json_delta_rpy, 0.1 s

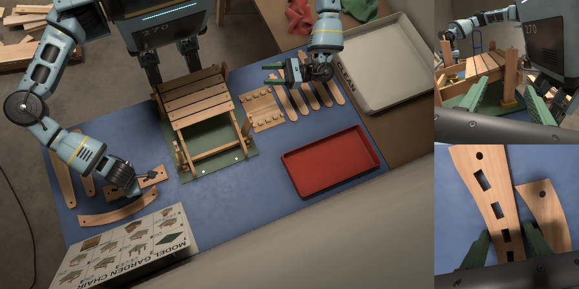R 530 -319 16, 1 0 -100, 100 1 1, 55. L 352 276 173, -35 -94 -2, -92 34 -19, 60. Base. Camera 782 -126 1112, -25 13 -96, 38 93 3

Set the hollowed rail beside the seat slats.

{"right": {"position": {"x": -0.9, "y": 0.4, "z": 0.0}, "rotation": {"roll": 0.0, "pitch": 0.2, "yaw": 0.0}, "grip": 0.14}}
